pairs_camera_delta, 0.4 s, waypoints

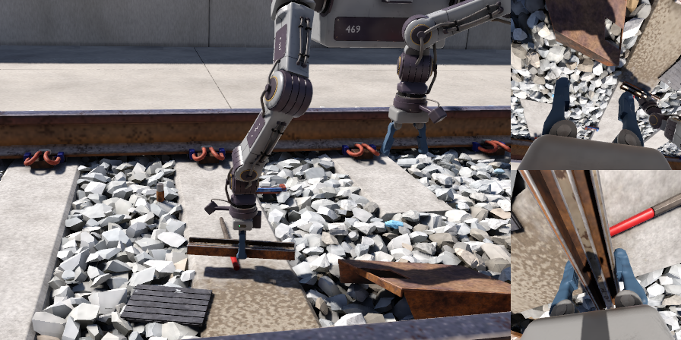R -33 195 1448, -3 94 33, 2 -33 94, 51. L 323 -46 1251, -3 94 34, -98 3 -18, 72. Base. Camera 737, 3 -94 -34

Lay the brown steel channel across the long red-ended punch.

R: position x=-32 y=-38 z=+100 rotation rx=+0.7 ry=-9.2 rz=-3.1 grip=-9 | L: position x=-1 y=+0 z=+0 | base forward=+0 left=+0 turn_left=+0.0
